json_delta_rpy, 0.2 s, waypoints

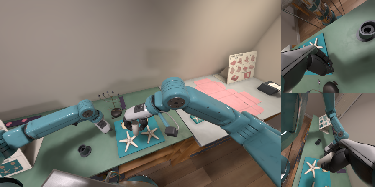R 300 67 281, -5 2 -100, 1 100 2, 21, tips 15 27 124, 21 63 126, 4 62 124. L 370 284 82, 43 30 -85, 39 79 47, 7, tips 15 -36 125, 21 -57 125, 4 -59 125. Base. Head 10 44. Camera 129 14 647, 71 13 -70, 18 -98 0

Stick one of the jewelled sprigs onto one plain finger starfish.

{"right": {"position": {"x": 0.2, "y": -0.1, "z": 0.9}, "grip": 0.06, "thumb": {"thumb_x": 0.7, "thumb_y": 8.2, "thumb_z": -1.8}, "index": {"index_x": -0.5, "index_y": -6.7, "index_z": -1.8}, "middle": {"middle_x": 0.3, "middle_y": -1.5, "middle_z": -0.7}}, "left": {"position": {"x": -25.6, "y": -55.6, "z": -17.4}, "rotation": {"roll": -8.9, "pitch": 6.0, "yaw": 7.1}, "grip": 0.04, "thumb": {"thumb_x": 0.1, "thumb_y": -2.1, "thumb_z": -0.7}, "index": {"index_x": -0.1, "index_y": 1.1, "index_z": -0.4}, "middle": {"middle_x": 0.1, "middle_y": 0.7, "middle_z": -0.6}}, "base": {"forward": -0.1, "left": 0.1, "turn_left": 0.0}}
